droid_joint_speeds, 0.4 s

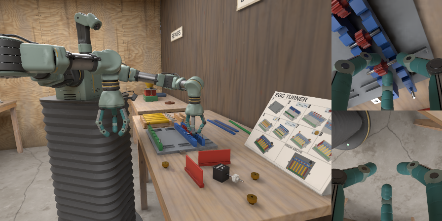R joints 109 67 -106 136 -116 104 -81, 340 -297 164, 0 0 -100, 43 -90 0, 37, tips 0 -26 146, 23 13 147, -23 13 147. L joints 77 21 -81 78 -139 111 50, 565 103 55, 0 0 -100, 86 51 0, 27, tips 0 25 146, 17 -9 147, -17 -8 147. Torso joints 410. Base. Camera 728 -919 387, -29 93 -21, 96 29 -2

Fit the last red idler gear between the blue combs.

[0.00, 0.00, 0.00, 0.00, 0.00, 0.00, 0.00, 0.74, 0.000, 0.000, 0.000, 0.000, 0.000, 0.000, 0.000, 0.000, 0.000, -0.04, -0.01, 0.00, -0.02, -0.01, -0.04, 0.01, 0.92, 0.000, 0.000, 0.000, 0.000, 0.000, 0.000, 0.000, 0.000, 0.000, 0.000, 0.000, 0.000, 0.000]
